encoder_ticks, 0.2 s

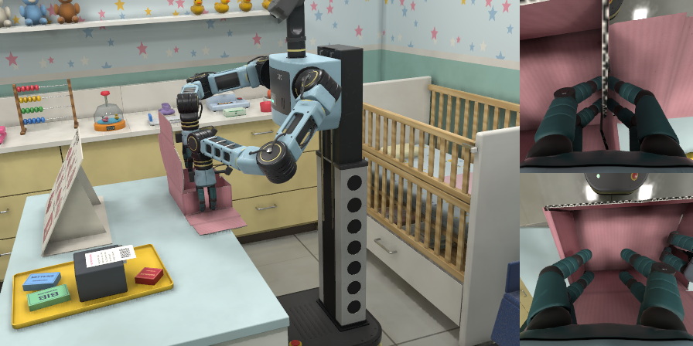R joints 78 31 -86 107 -101 91 165, 417 -66 929, 0 0 -100, -1 100 0, 38, tips 18 -27 131, 19 27 131, -19 27 131, -19 -27 131. L joints 46 31 -67 105 -126 96 149, 412 92 837, 0 0 -100, 8 100 0, 0, tips 18 5 130, 19 -7 130, -19 -7 130, -19 6 130. Torso joints 714. Base. Camera 701 1657 1481, -27 -91 -32, -95 31 -5
2933,2399,1067,3266,899,3081,3930,38,18,-27,131,19,27,131,-19,27,131,-19,-27,131,2577,2401,1290,3239,619,3145,3747,0,18,5,130,19,-7,130,-19,-7,130,-19,6,130,714,0,0,2048

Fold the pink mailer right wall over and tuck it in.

2903,2366,1040,3218,862,3044,3892,38,18,-27,132,19,28,131,-19,27,131,-19,-27,131,2579,2400,1288,3243,620,3149,3744,0,18,6,130,19,-8,130,-19,-8,130,-19,7,130,713,0,0,2048
